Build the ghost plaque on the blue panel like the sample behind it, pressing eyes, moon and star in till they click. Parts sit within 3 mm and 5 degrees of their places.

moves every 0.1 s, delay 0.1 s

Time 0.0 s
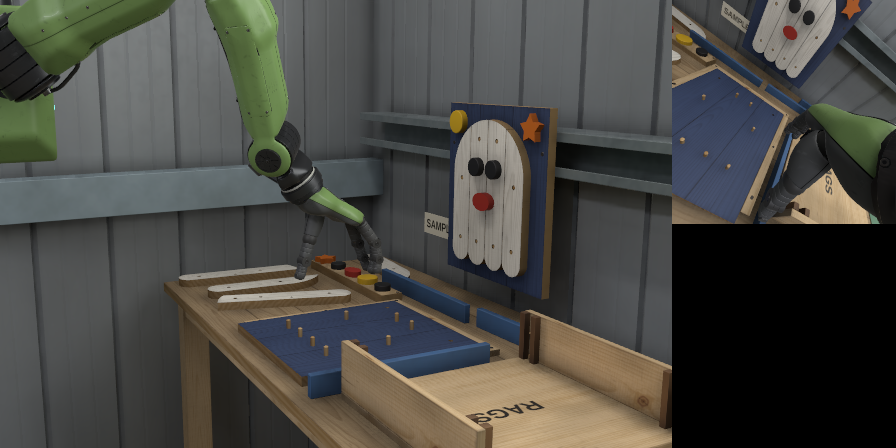C511 R501575555500600500590500543096t515488623i521606624m504606625r487607622e461463515

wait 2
Ri501500500r500489501
Ri502500500m501500500r500458494
Rm502500500r502436467
Rm502500500r503447447
Ri501500500r502475456
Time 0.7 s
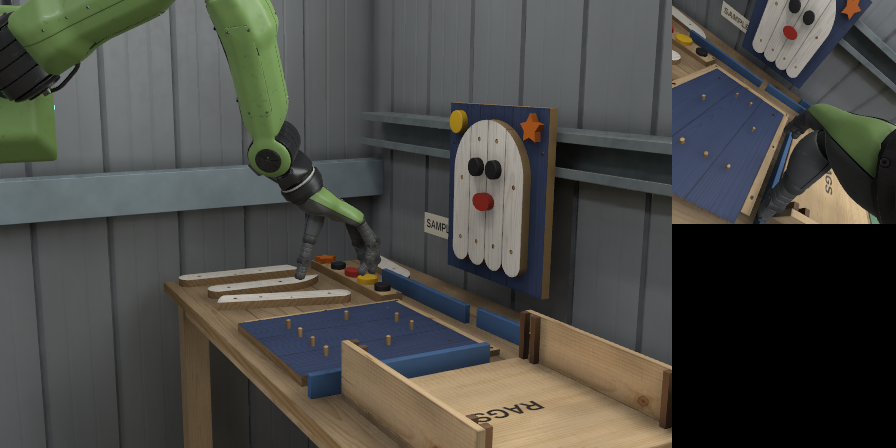C511 R501575555500600500590500543096t515488623i523605624m505606625r488565615e461463515

Rr501496477
Rr500499493
Rt500501500i500499500m500499500r500500495
R496503496500501500500t500509501i500488501m500491500r500501496
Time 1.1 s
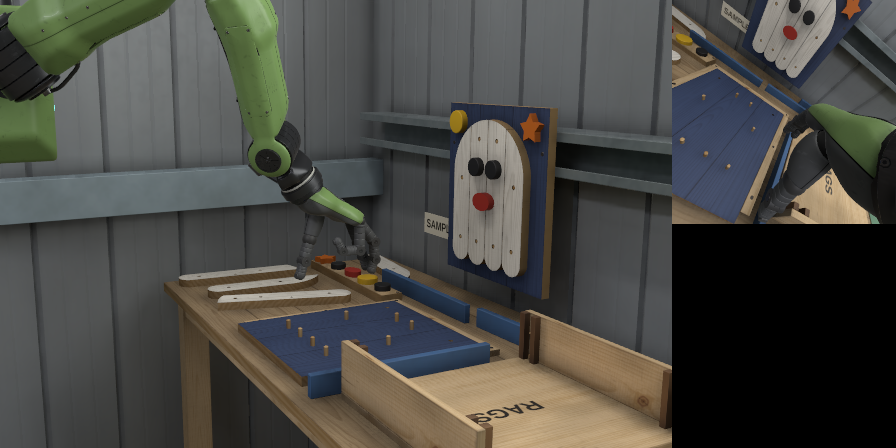C511 R501575555500600500590500543096t515488623i524605624m506606625r490539570e461463515

R491507490501502500500t500511501i500485501m500488500
R484513481501504500500t500515501i500486500m500488500
R478518473501507499500t500512500i500490500m500488500
R473522468501509500500t500506500i500495500m500490500
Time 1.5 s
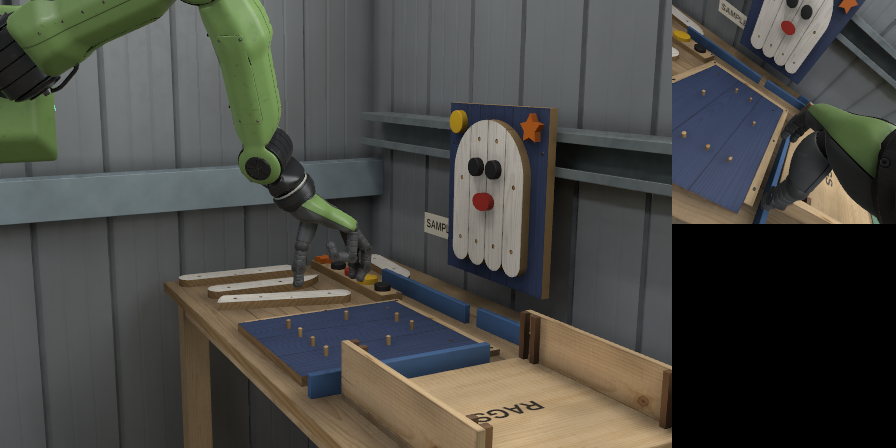C511 R498578551500600501592499540079t515499624i524591625m506595625r490540566e460466508

R470523466501510500500t500505500i500497500m500495500
R469524465501511500500t500503500m501500500
R469524465500513500500t500510500i500496500m500498500r500500499
R470523468500513501500t500501500i500499500m500499500r500499500
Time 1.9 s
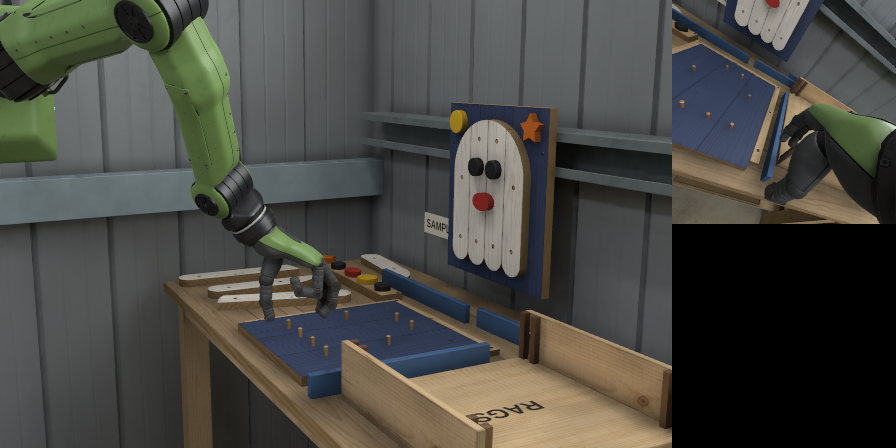C511 R485588536501600503597498526064t515507624i523585625m506587625r490540566e448482485

R473521472499512501500t500508500i500496500m500494499r500500499
R479517478499510500500t500497500i500501500m500499500r500500501
R485513485499508500500
R491508492499505500500
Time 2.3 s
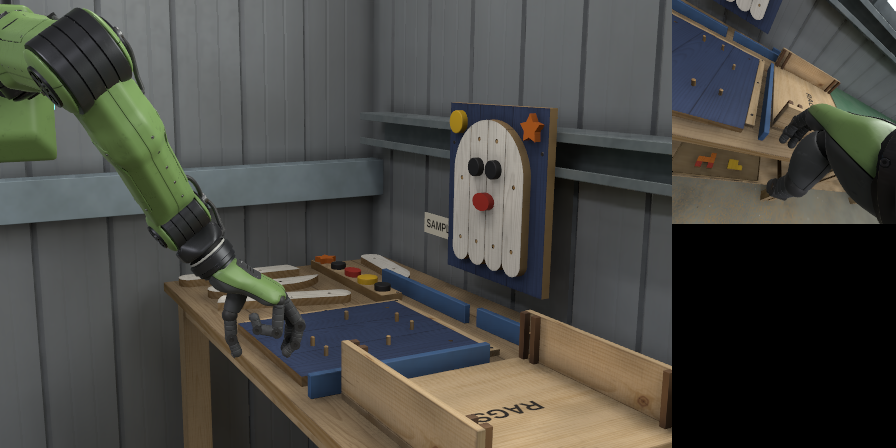C511 R474597523501600502600498508055t515513624i523582625m506583625r490540565e430498470

R497503497
Ri500501500
hold
hold
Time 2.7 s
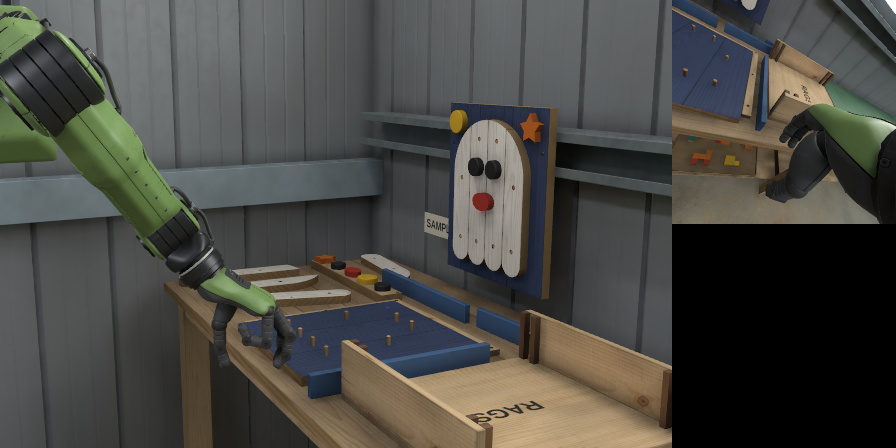C511 R471600521502600501600498503060t515509624i523584625m506585625r490540566e425502468

B500500503
B500500512
B500500524
B500500536
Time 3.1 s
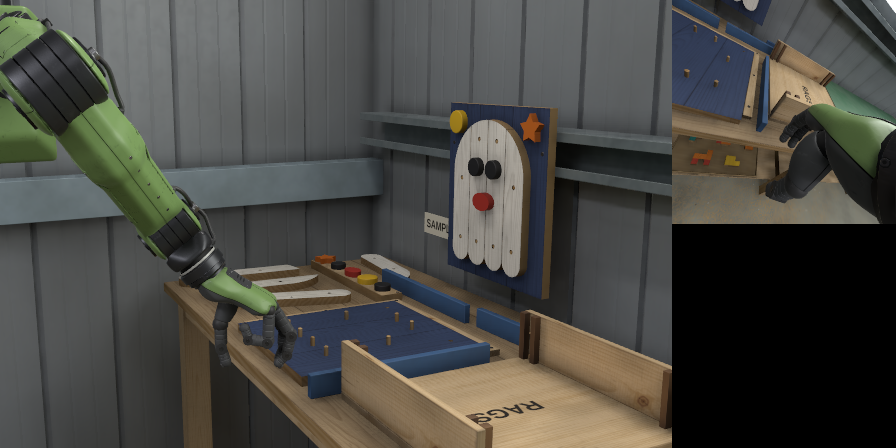C511 R472599523502600501600498505061t515509624i524585625m506585625r490540566e427502469

B500500546
B500500555
R500499501 B500500563
B500500569
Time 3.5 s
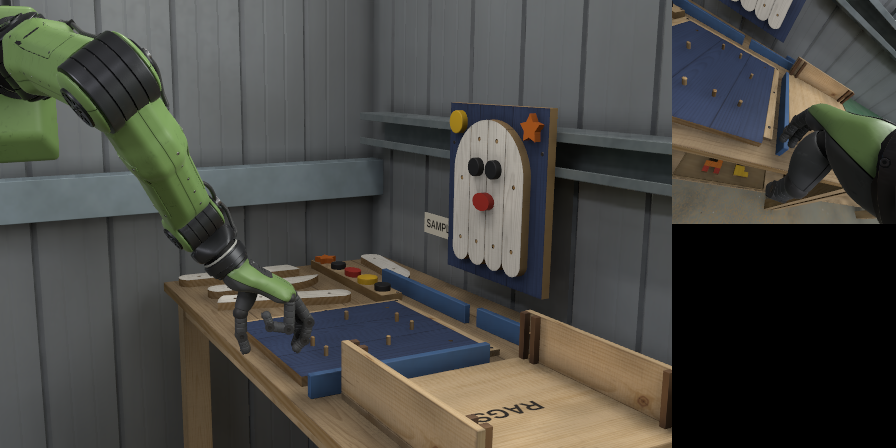C511 R478600539501600502598498518061t515509624i524585625m506585625r490540566e440502480

B500500573
R500500501 B500500575
B500500576
B500500576
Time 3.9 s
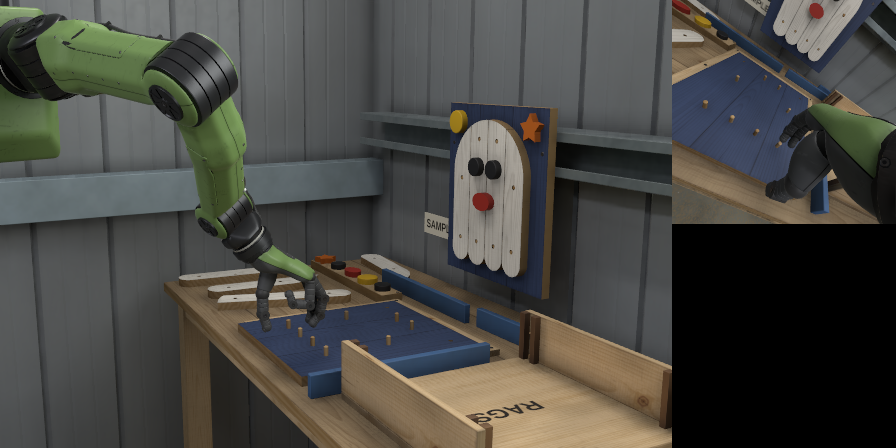C511 R483599568501600502592498539061t515509624i524585625m506585625r490540566e460502502

B500500573
B500500568
B500500561
B500500554
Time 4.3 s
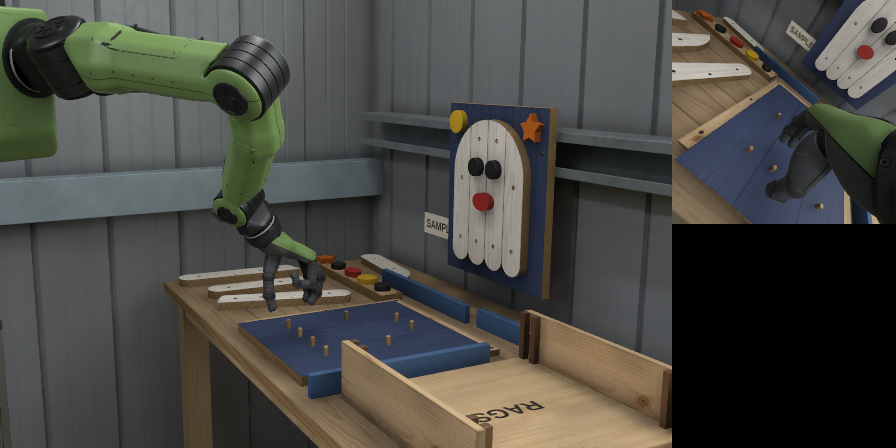C511 R481599597500600502581499559061t515509624i524585625m506585625r490540566e473502527

B500500544
B500500533
B500500522
R500500499 B500500511
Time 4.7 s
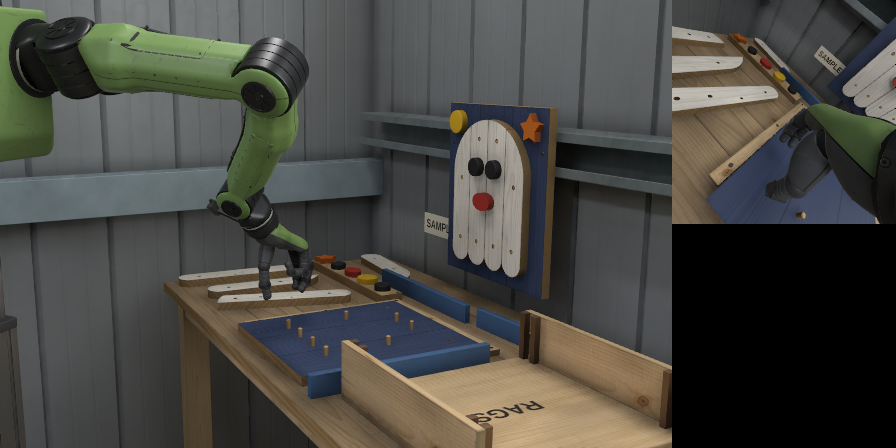C511 R477599614500600502572499570061t515509624i524585625m506585625r490540566e479502544

R500501499 B506500502
B520500499
B535500499
B544500499
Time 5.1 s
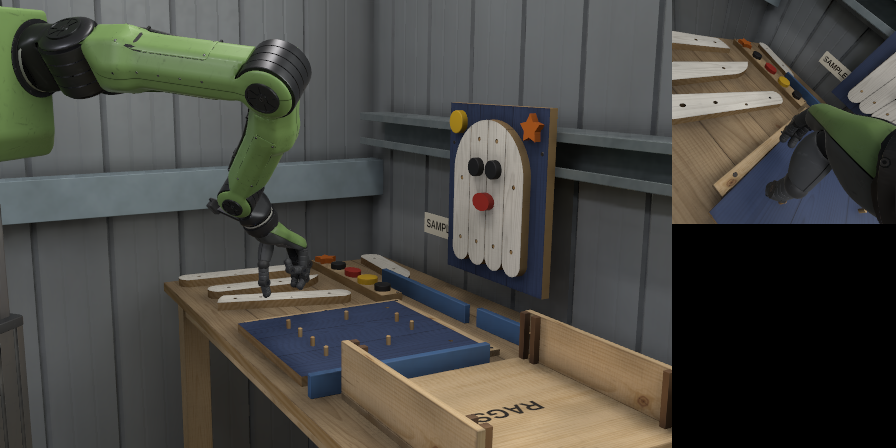C511 R477599618500600503570498571061t515509624i524585625m506585625r490540566e480502549

B543500500
R500500501 B533500500
B518500500
B504500504
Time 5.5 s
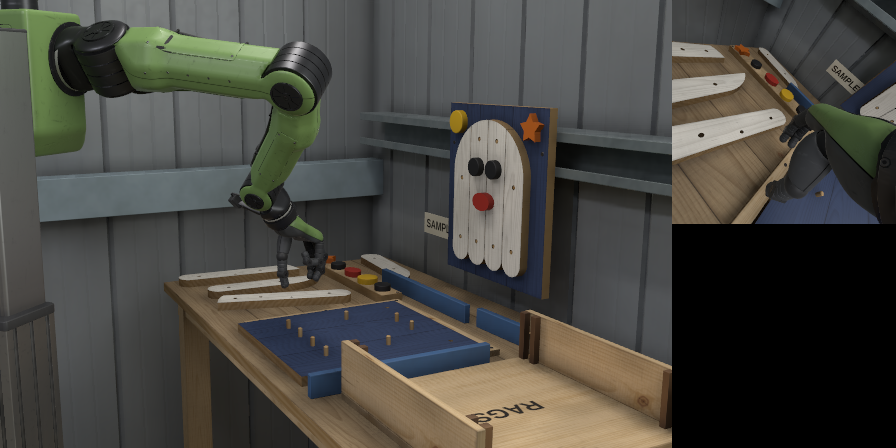C511 R484600637500600501570499571061t515509624i524585625m506585625r490540566e487502566

B498500513
B498500527
R500500503 B500500540
B501500550
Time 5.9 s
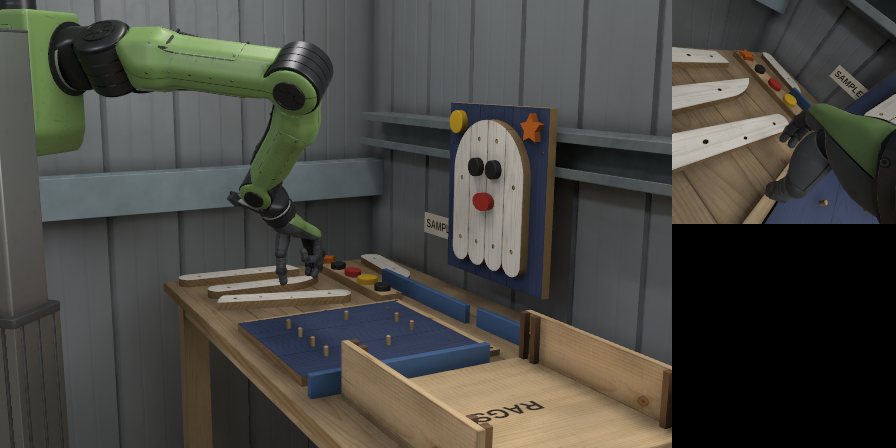C511 R482599641500600502568498574061t515509624i524585625m506585625r490540566e488502571

B500500558
B500500565
B500500571
B500500575
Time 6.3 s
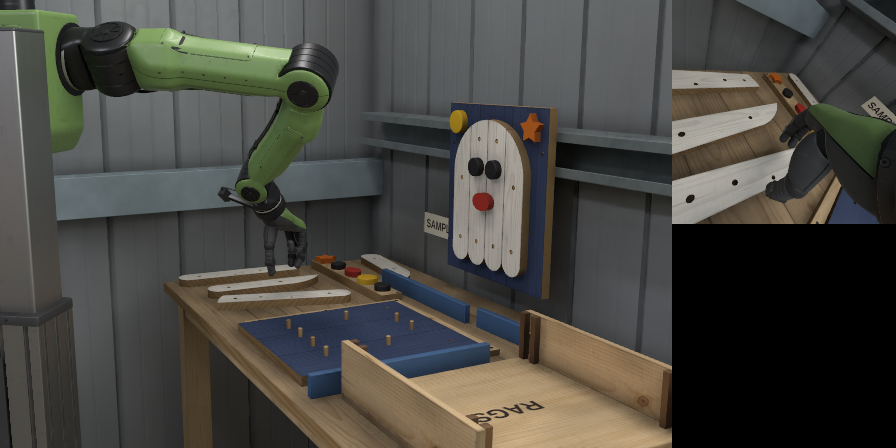C511 R472599662500600502554498584061t515509624i524585625m506585625r490540566e490502594

R499500502 B500500576
B500500575
B500500571
R500500499500500500500 B500500566
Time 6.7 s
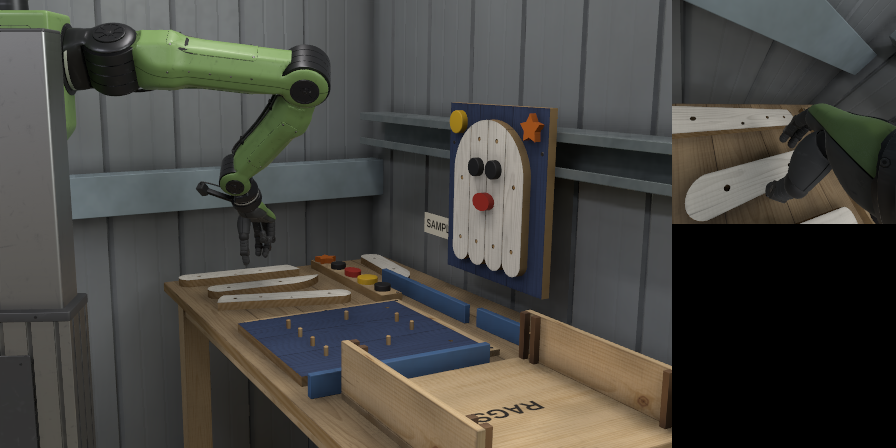C511 R454599686499600502533499594061t515509624i524585625m506585625r490540566e487502624

B500500559
R500500500 B500500551
B500500540
R500500499 B500500528
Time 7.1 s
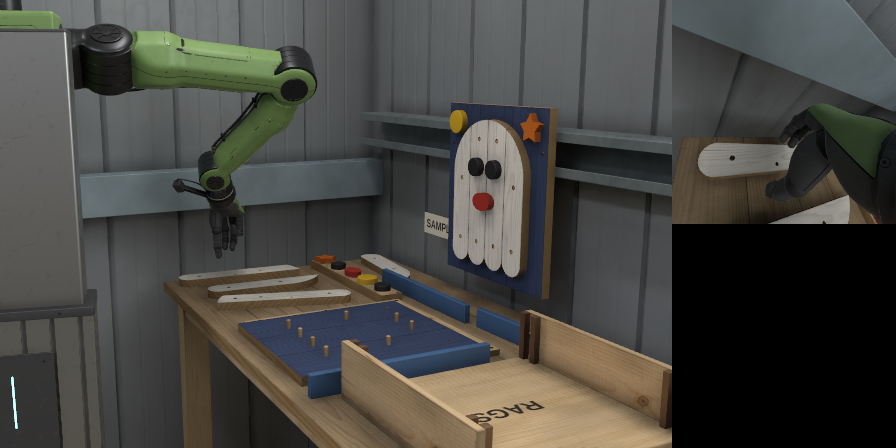C511 R436599701499600502515499599061t515509624i524585625m506585625r490540566e479502647

B500500516
R501500499
hold
hold
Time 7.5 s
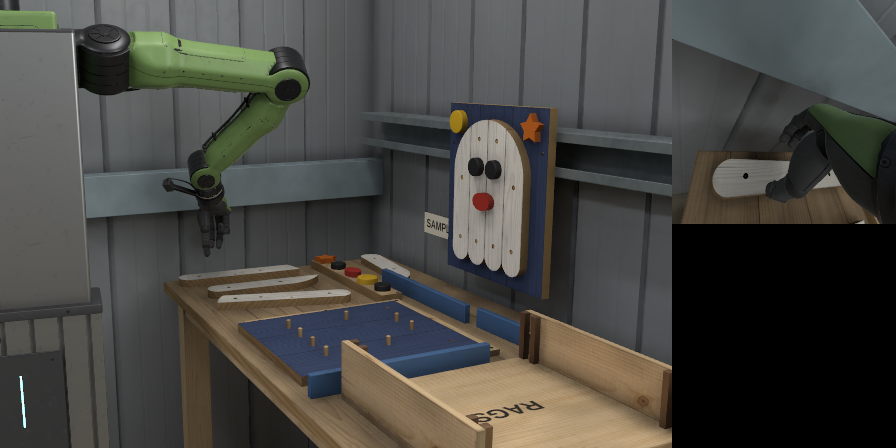C511 R430599705499600501509499600061t515509624i524585625m506585625r490540566e476502653

hold
hold
R506506498500501500500
R513514497
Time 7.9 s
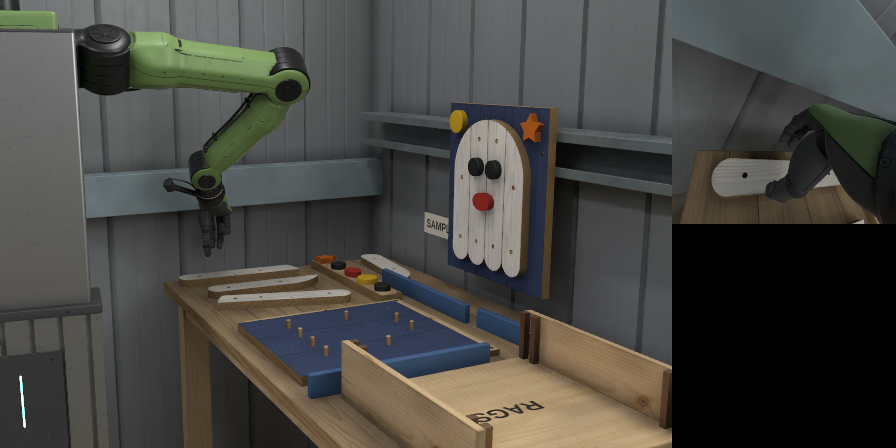C511 R430600705499600502510499600061t515509624i524585625m506585625r490540566e476502653

R519520499500497500500
R521523503500492499500
R518518507501487499500e501512487
R513510510500483499500
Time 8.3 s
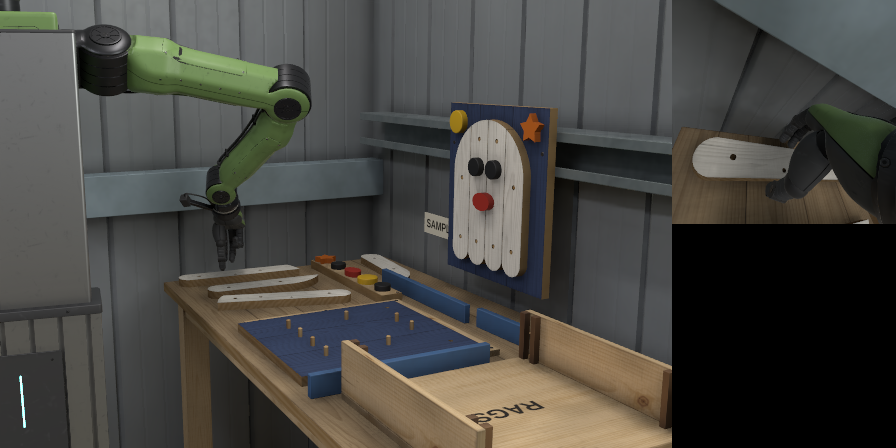C511 R439609705499600501502499600061t515509624i524585625m506585625r490540566e478510643

R510504510500482499500
R508502509499482499500
R507500507499484500500
R506499506499486500500
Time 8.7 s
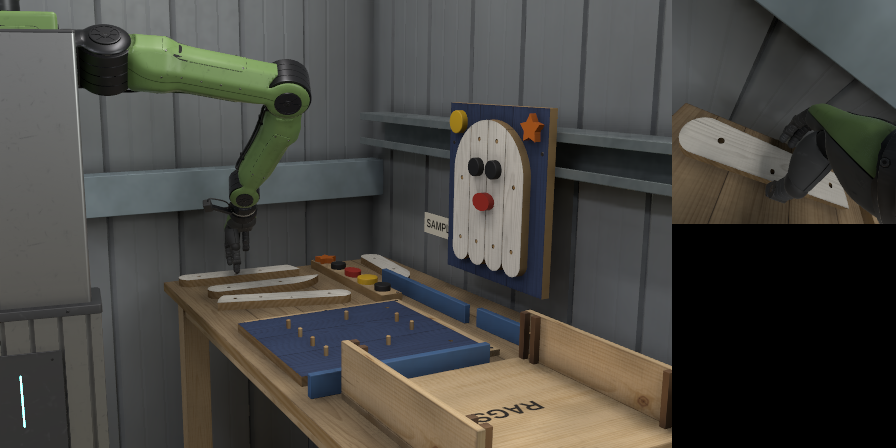C511 R443611709500600501475500597061t515509624i524585625m506585625r490540566e478508646

R504498504500490500500
R503498502500493500500
hold
hold
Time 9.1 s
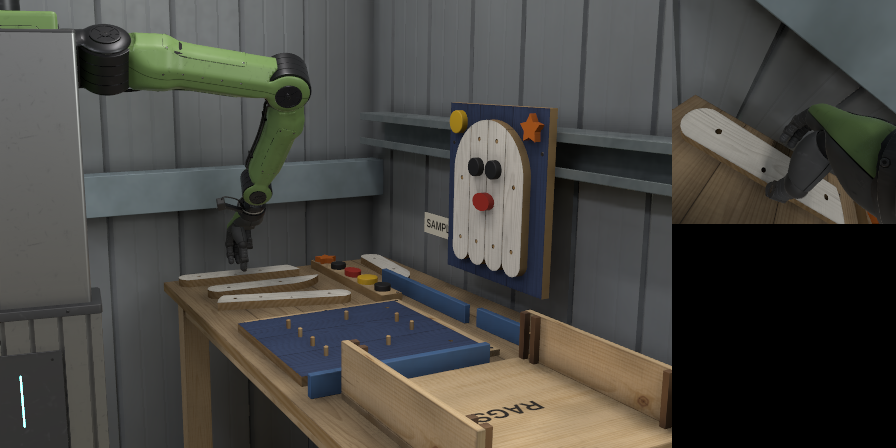C511 R445610711500600500461500592061t515509624i524585625m506585625r490540566e477505649

R499500500500500500500
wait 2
R500500500
R500502500
R500509500e500509500
R500516500e500516500
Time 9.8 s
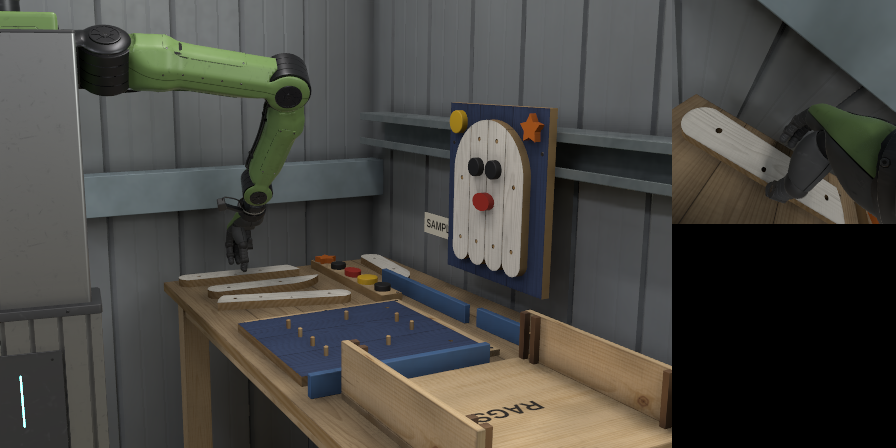C511 R445611711500600500461500592061t515509624i524585625m506585625r490540566e477505649

R500518500e500518500
R500514501e500514500
hold
R500502499
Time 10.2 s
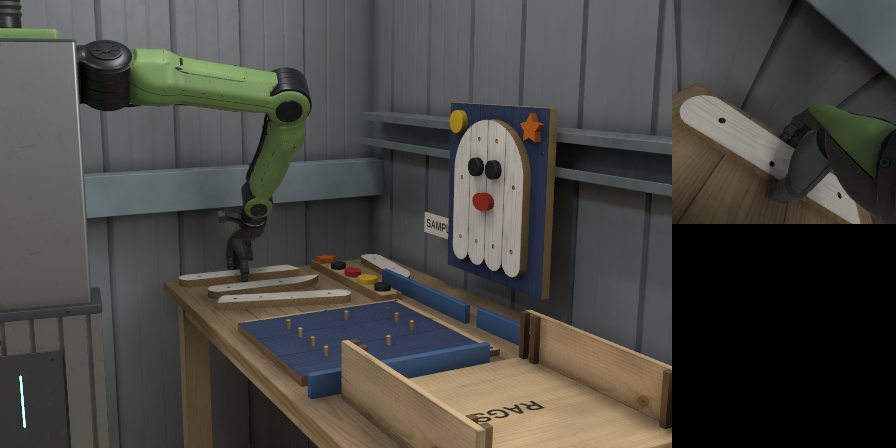C511 R445617711500600500461500592061t515508624i523584625m506583625r490540566e477512649

R500502499
Rm500502501
Rm501502501
Rm501503501
R500501499i501501500
Rt501502500
hold
Ri500501500m501504501
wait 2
Rt500506500i500495500m500496500
hold
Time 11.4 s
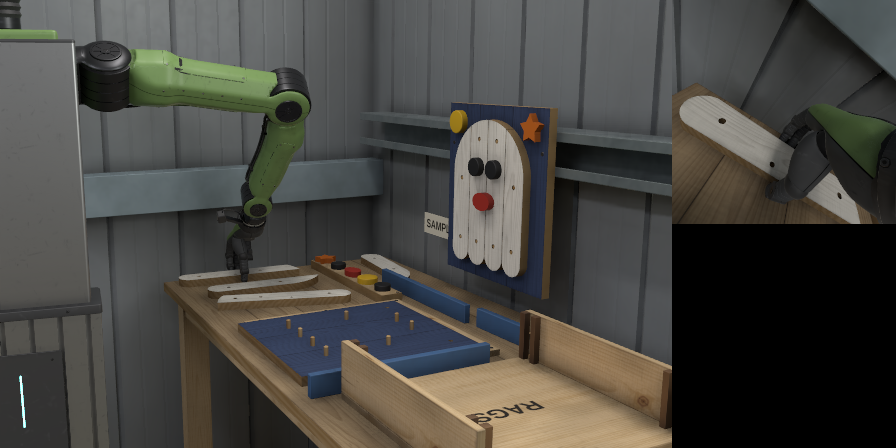C511 R445617711500600500462500592061t515508624i524585625m506584625r490540566e477512650

Rm500495500
Rt501505500i500495500m500495500
Rt501505500i500495500m500496500
Rt501501500i500495500m500496500
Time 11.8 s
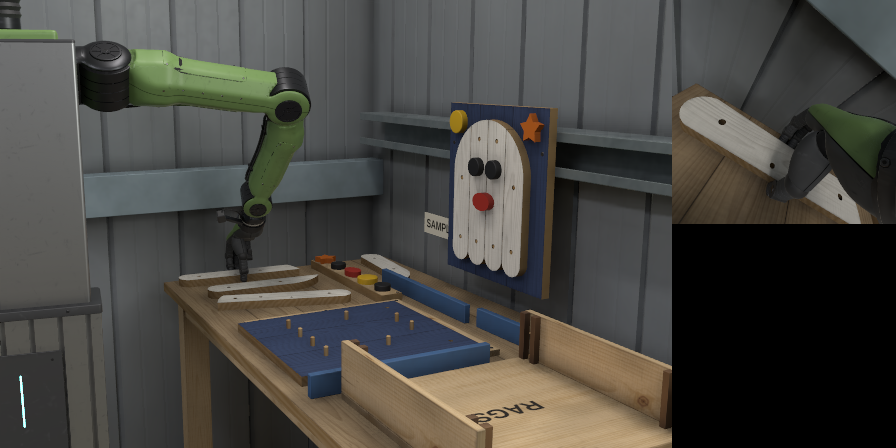C511 R444617711500600500461500592055t514510624i524581625m506579625r490540566e477512650

Ri500495500m500496500
Rm500496500
Ri500495500m500501500
hold
Ri500495500
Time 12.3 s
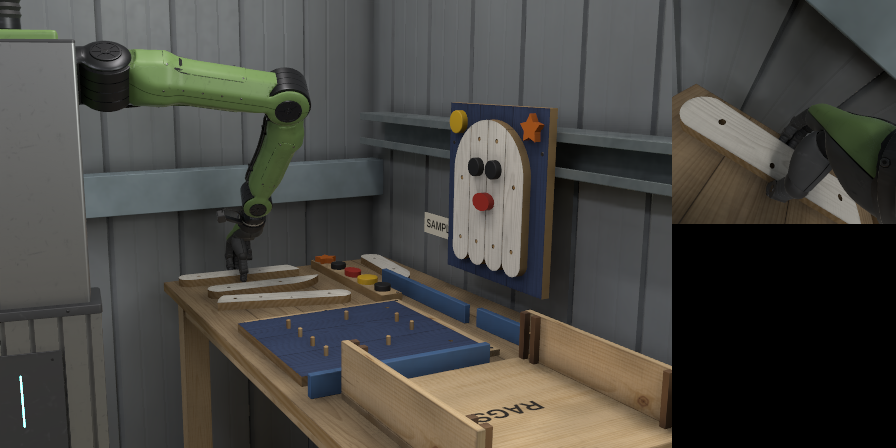C511 R444617711500600500461500592053t515510624i524578625m506577625r490540566e477512650

R502501498
Rt501504500i499499500m500499500
Rt501508500i499497500m500497500r500500498
Rt501510499i499496499m500496499r500500497
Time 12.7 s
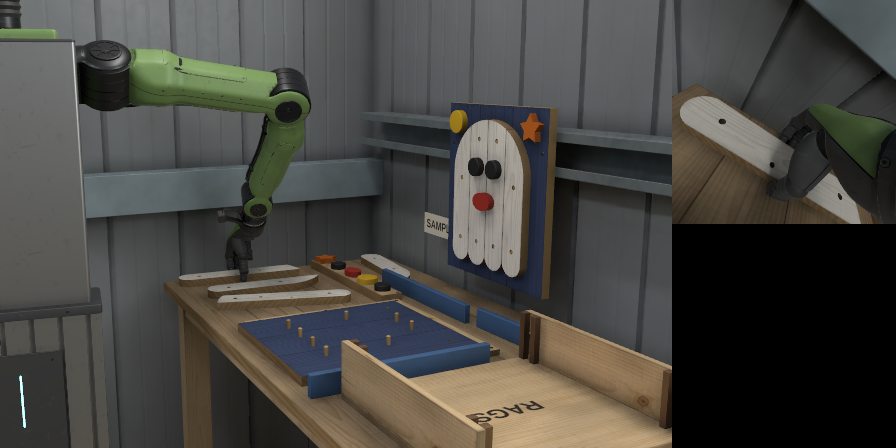C511 R444617711500600500461500592052t515511624i524578625m506578625r490540566e477512649

R501501499
Rt500509499i499494499m500495499r500500497
Rr500500497
hold
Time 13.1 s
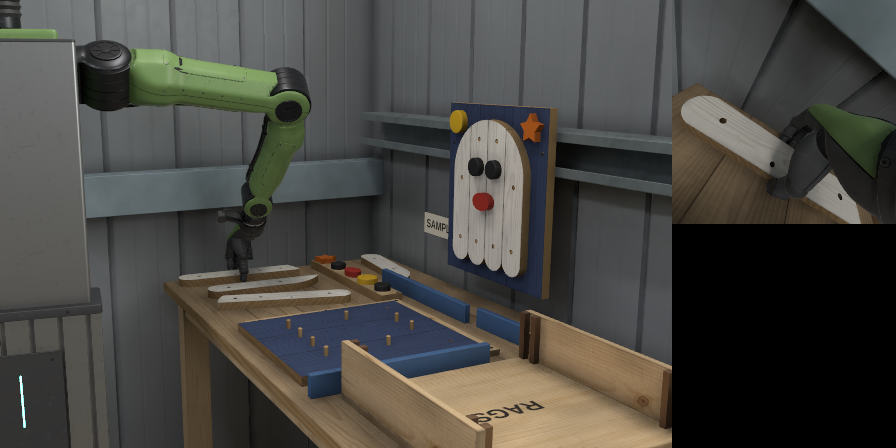C511 R445617711500600500461500592049t515513624i524577625m506577625r490540563e477512649

Rr500500497
hold
R501499499r500501497
R501494499e500494499
R500487500e500487500
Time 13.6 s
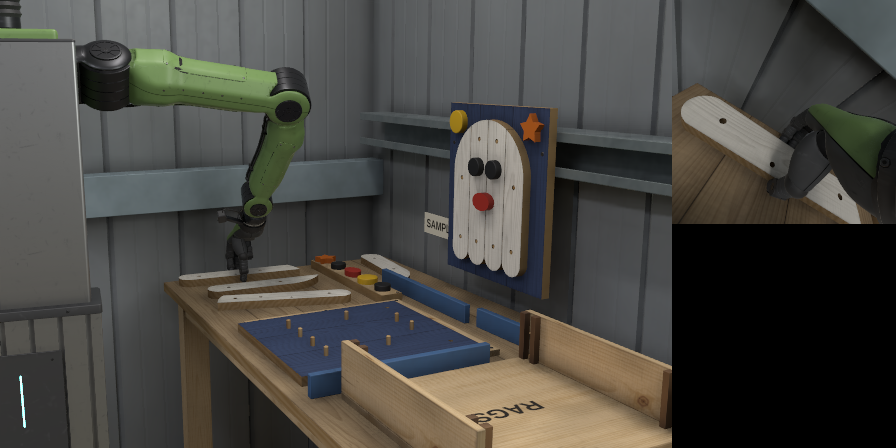C511 R445617711500600500461500592049t515513624i524577625m506577625r490541559e477512649

R499479500r500501498e499480503
R499473499e499474505
R500471499e499473506
R501472499e499475504
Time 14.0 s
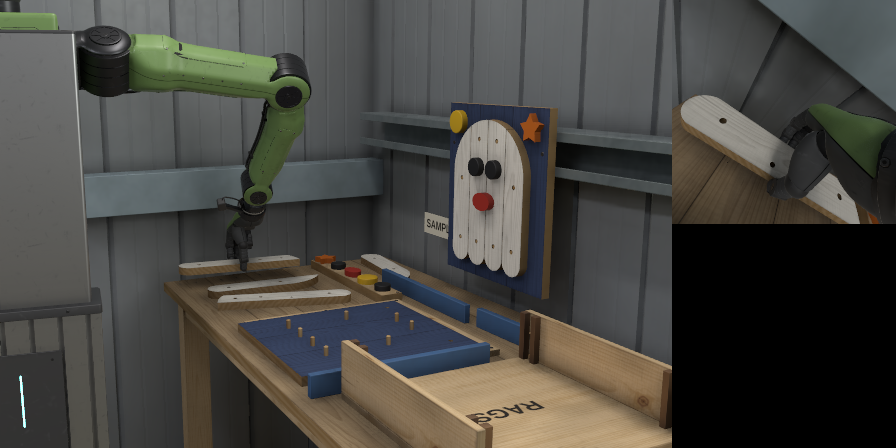C511 R445609711500600499461501592049t515513624i524577625m506577625r490542557e477503650

R501473498e500477501
R501474497e500479500
R501474496e500479500
R501474497e500478500
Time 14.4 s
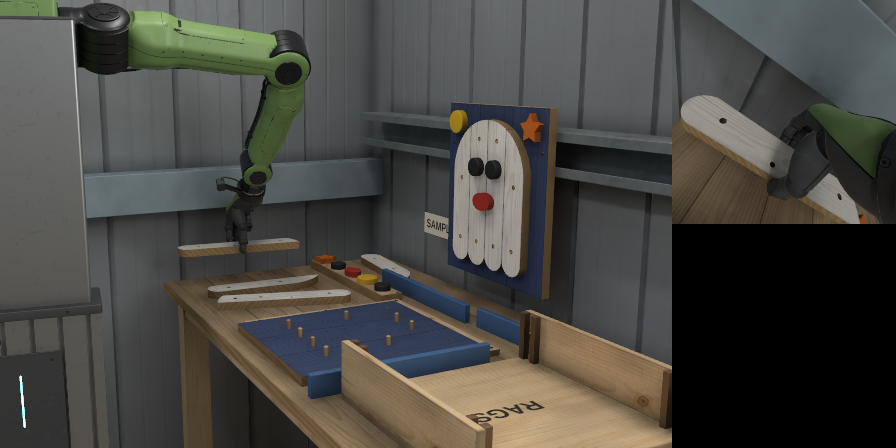C511 R445599712500600499461501592049t515513624i524577625m506577625r490542556e477493651

R501475497e500479499
R501480497e501483494
R501487498e501491494
hold
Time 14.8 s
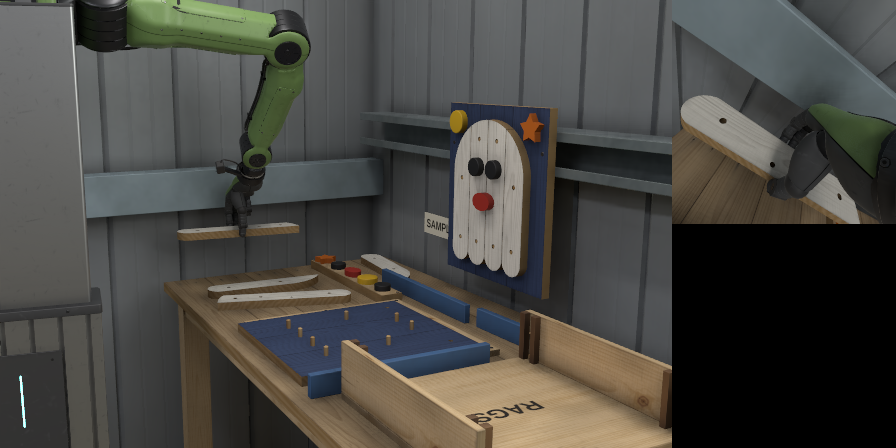C511 R445589711500600500461500592049t515513624i524577625m506577625r490542556e477484650

hold
hold
hold
hold
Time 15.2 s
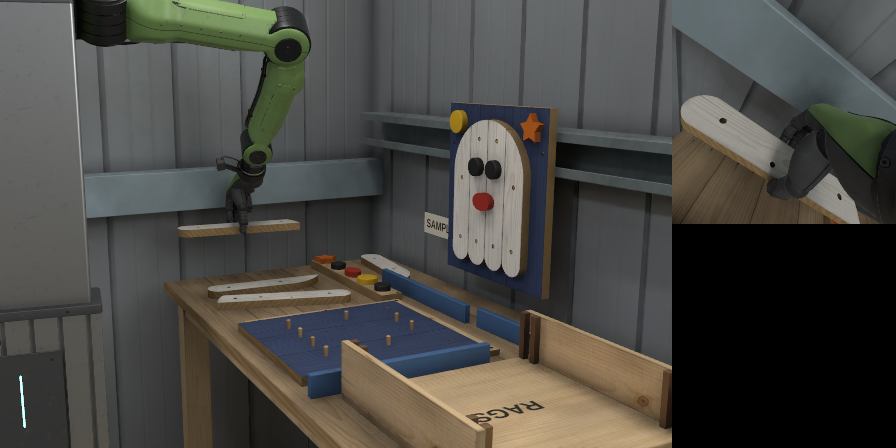C511 R445588711500600500461500592049t515513624i524577625m506577625r490542556e477483649

R505504494499498501500
R512510487499495501500
R519516478498492502500
R524518470498491503500
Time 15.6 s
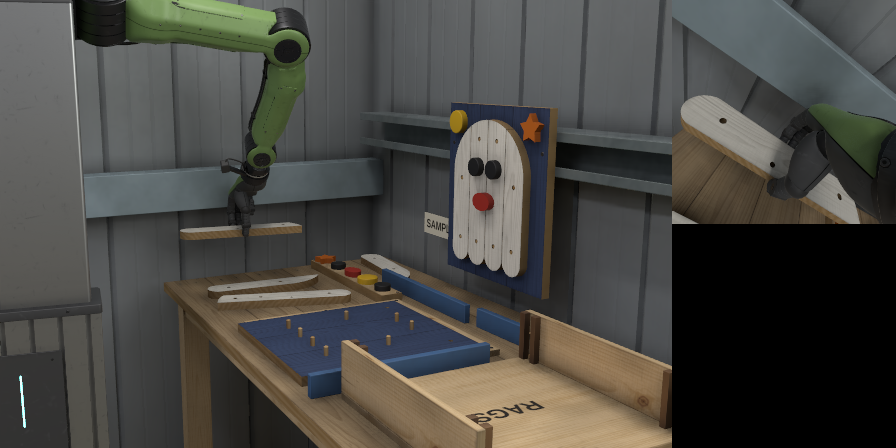C511 R447590708499600499458500591049t515513624i524577625m506577625r490542556e478484647

R528519463498490504500
R530518459499490504500t499509500i500496500r500501499
R531515457499492503500
R531512455500493503500
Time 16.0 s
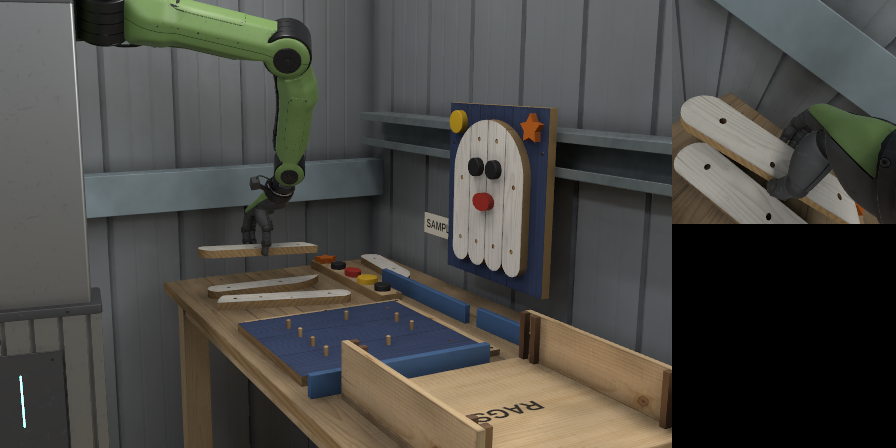C511 R459599693494600496445500584049t515513624i524577625m506577625r490542556e479490638

R530510455501494503500
R529508454501496502500
R529506453501497502500
R528504453t502509499
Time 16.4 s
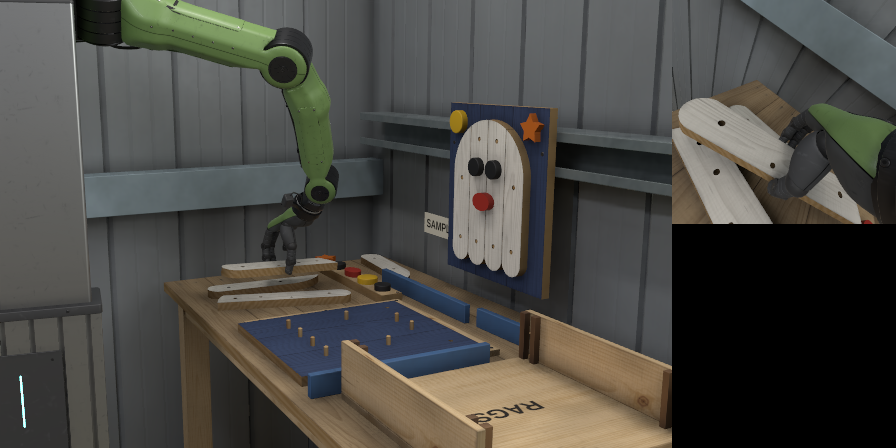C511 R473604673490599497438496578049t514513625i524577625m506577625r490543555e479494626

R527502453501500501500
R527501453502501500500
R527500452501503500500
R525499451500504499500
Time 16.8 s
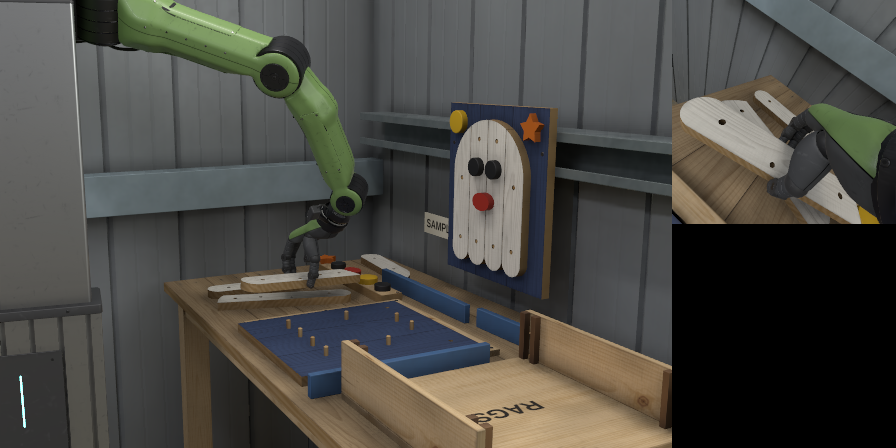C511 R485605652488599499437493578049t515513624i524577625m506577625r490543555e477498616

R524498450500504498500
R523498450500505497500
R523498450500507496500
R522497452500508496500
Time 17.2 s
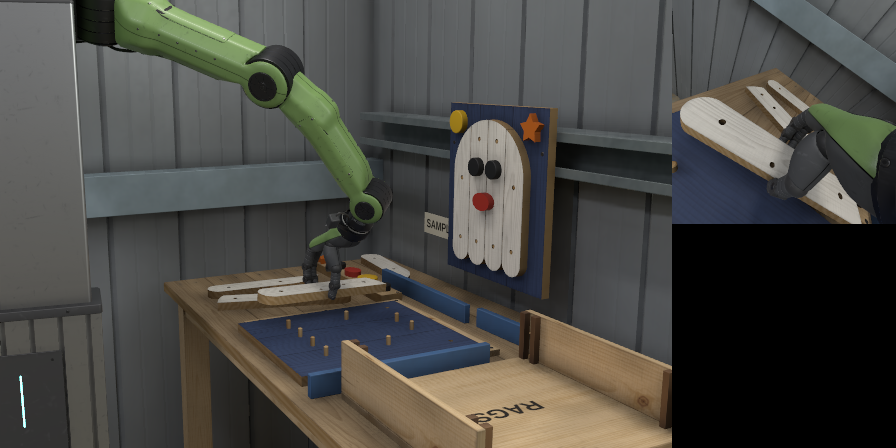C511 R496604630491600501443494582049t515513624i524577625m506577625r490543555e474502606

R519497455500508495500
R516498460499507495500
R512498470499506495500
R508498480499504496500
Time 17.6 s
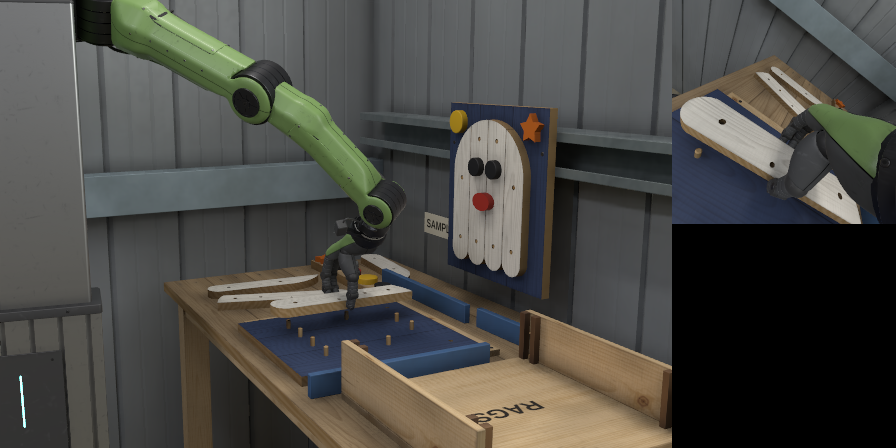C511 R505603610497600501452498588049t515513624i524577625m506577625r490543555e469509599

R504499490
hold
R500500500
hold
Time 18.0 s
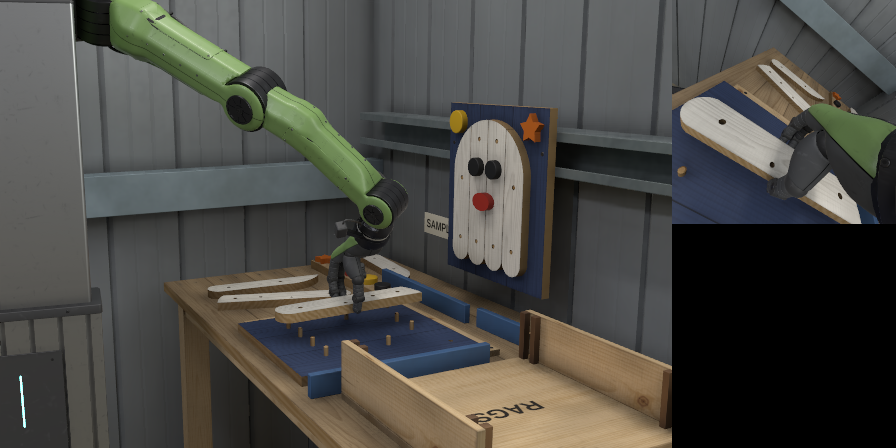C511 R507603604501600501456500590049t515513624i524577625m506577625r490543555e467511597

hold
R500497500500501501500
R500496500499501502500
R499497500
hold
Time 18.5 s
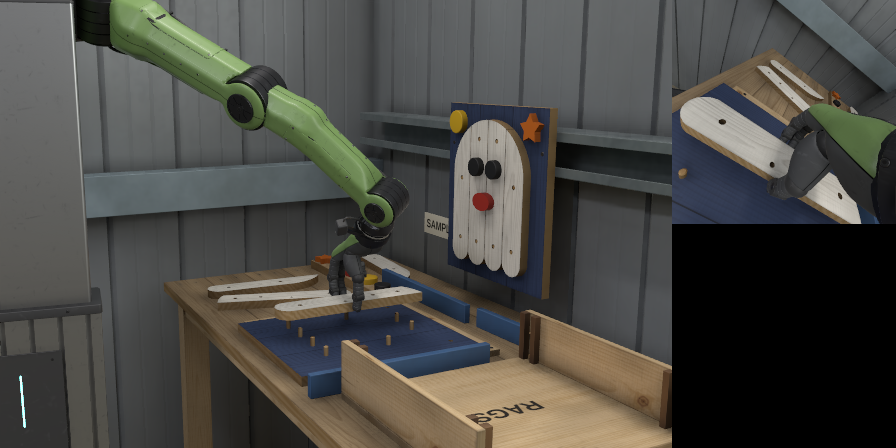C511 R507602604499600500456500590049t515513624i524577625m506577625r490543555e467511597

hold
R500500500
R500505500e500506500
R500513500e500514500
R500519500e500520500
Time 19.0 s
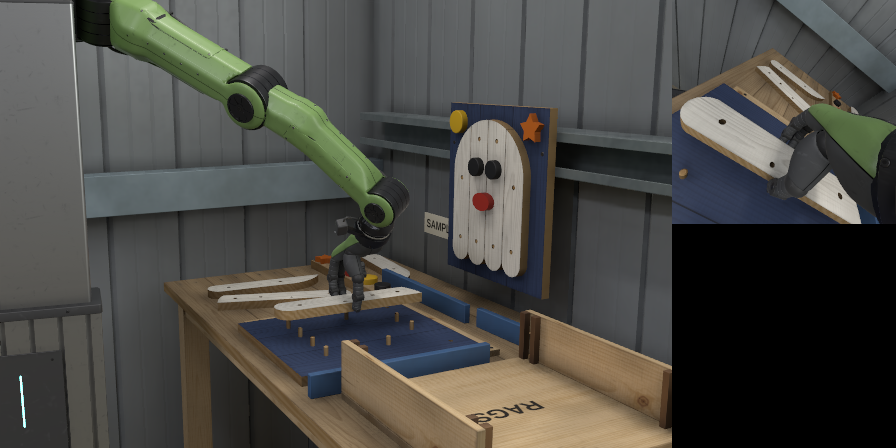C511 R507603604499600500456500590049t515513624i524577625m506577625r490543555e467511597

R501521500e500522500
R501518500e500520500
R500511500e500513500
hold
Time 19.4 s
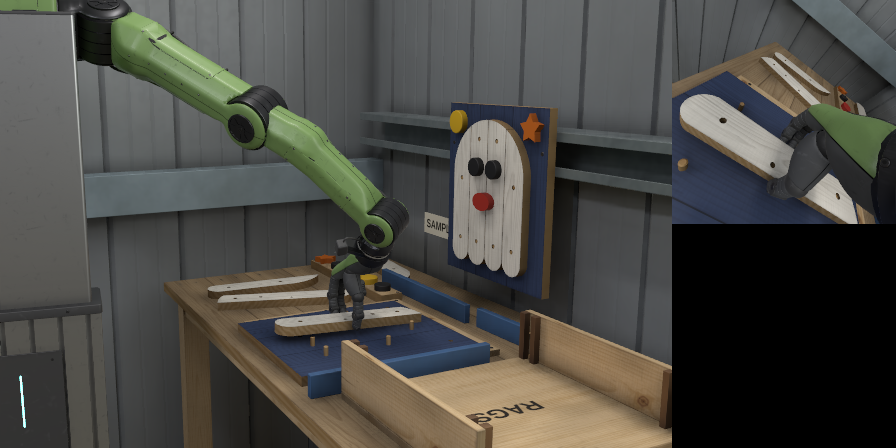C511 R507612604499600500456500590049t515513624i524577625m506577625r490543555e467520597

hold
hold
hold
Rt500507499m499496499
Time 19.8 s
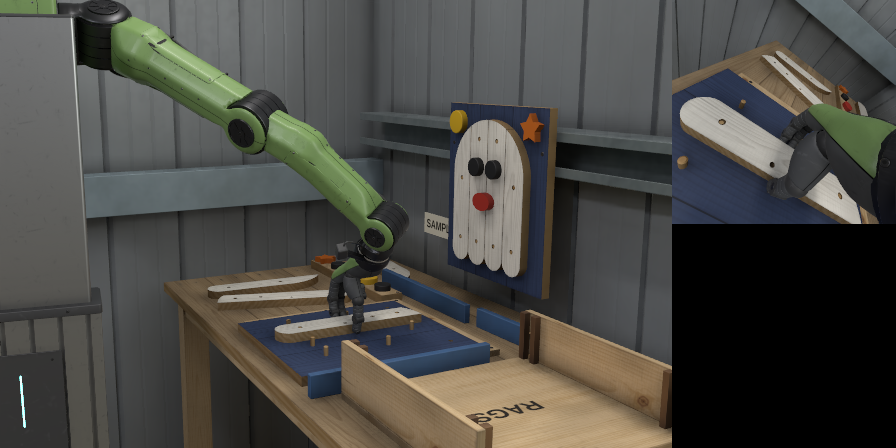C511 R507613604499600500456500590049t515513624i524577625m506577625r490543555e467521597

Rt500503500i500499500m500498500
R500500500t500499500i500501500m500501500
Rt500498500i500502500m500502500
Rt500497500i500504500m500504500
Rt500496500i500505500m500505500
Ri500506500m500506500r500498504
Rt500499500m500505500r500497506
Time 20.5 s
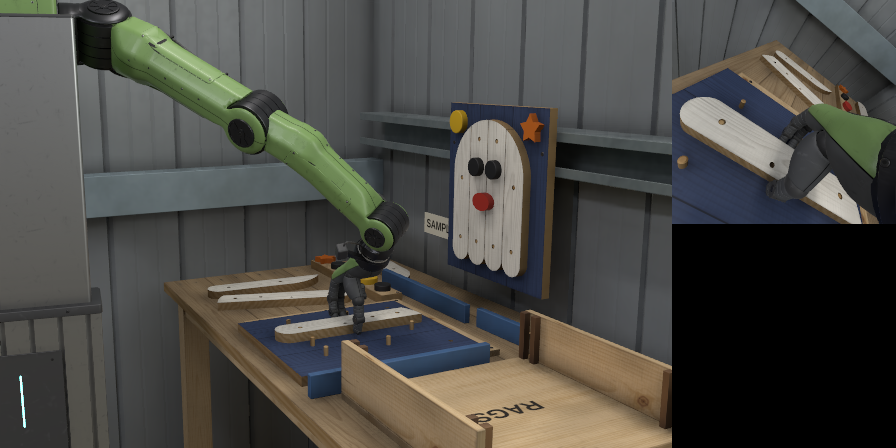C511 R507613604499600500456500590056t515509624i524581626m506580625r490543555e467521597

Rr500498508
hold
Rr500500505
hold
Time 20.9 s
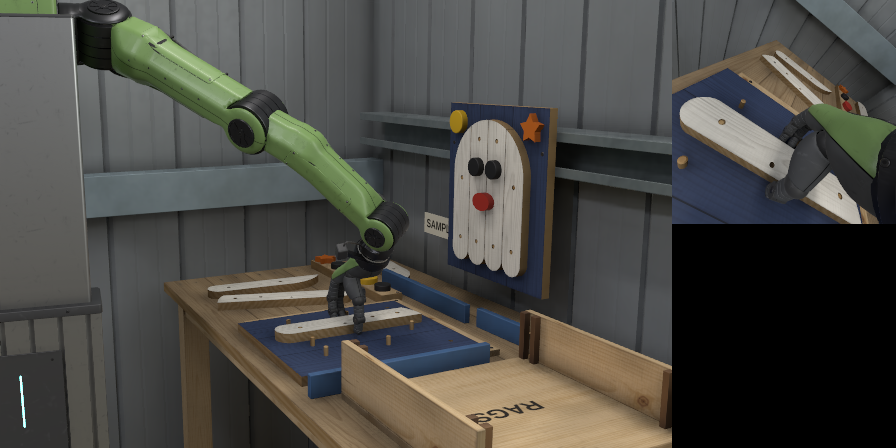C511 R507613604499600500456500590062t515508624i524585626m506585625r490540563e467521597

hold
R500498500
R500492500e500493500
R499484500e500485500
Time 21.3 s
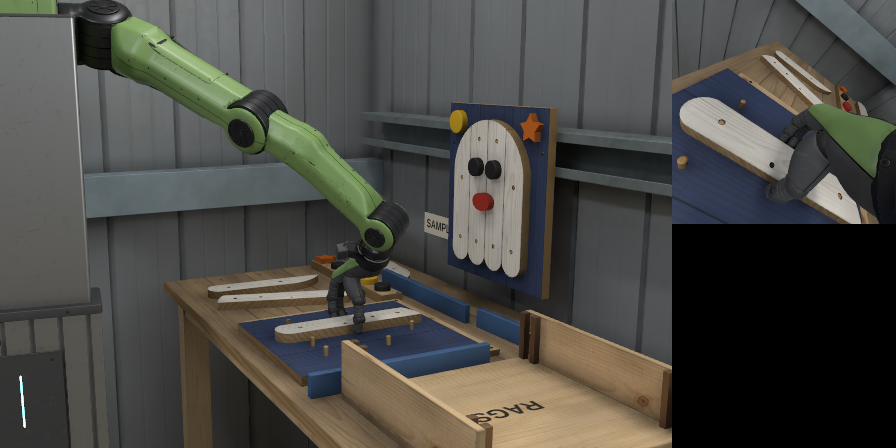C511 R507612604499600500456500590062t515508624i524585626m506585625r490540566e468521597

R498479500e499479500
R498481500e499481500
R499488500e500488500
hold
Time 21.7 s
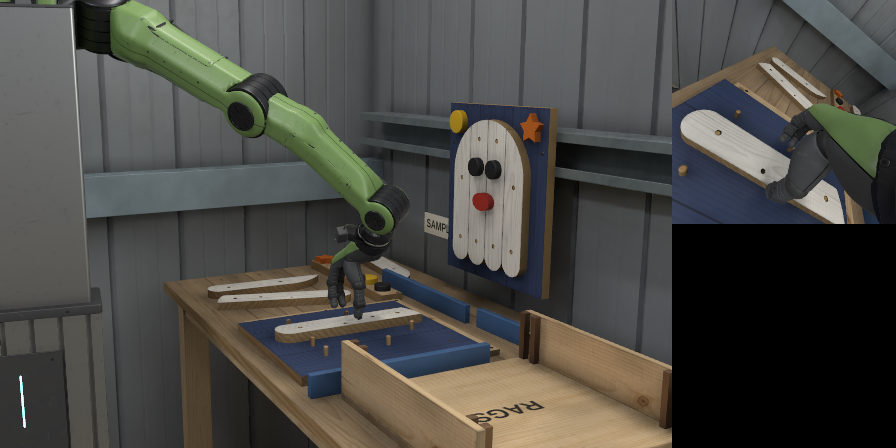C511 R507604604499600500456500590062t515508624i524585626m506585625r490540566e467513597

hold
hold
hold
hold
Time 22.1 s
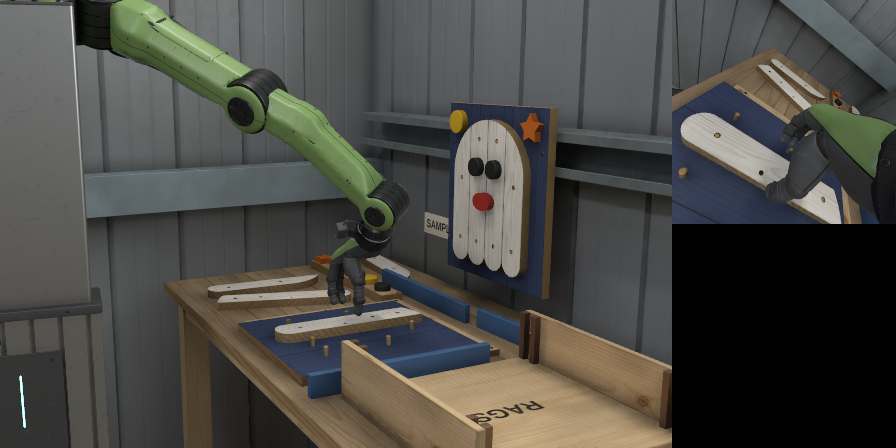C511 R507604604499600500456500590062t515508624i524585626m506585625r490540566e467512597

R500498500
R500494500e500495500
R500491500e500491500
R499493500e499492500
